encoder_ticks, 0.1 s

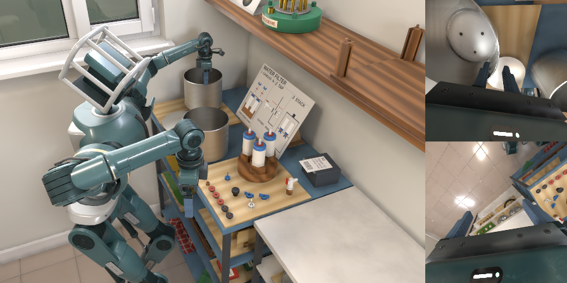R joints -5 127 29 107 -48 97 -149, 347 -333 350, 0 0 -100, 0 100 0, 110. L joints 127 95 -106 79 -98 111 -3, 308 641 200, -1 0 -100, 24 -97 -1, 29. Torso joints 381. Base. Camera 452 -1111 1108, -5 81 -59, 100 6 0
1989,3489,2380,3261,1497,3155,351,110,3498,3132,843,2952,934,3311,2012,29,381,0,0,2048

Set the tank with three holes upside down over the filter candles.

1989,3489,2380,3260,1498,3155,351,110,3494,3133,841,2952,935,3304,2012,29,381,0,0,2048
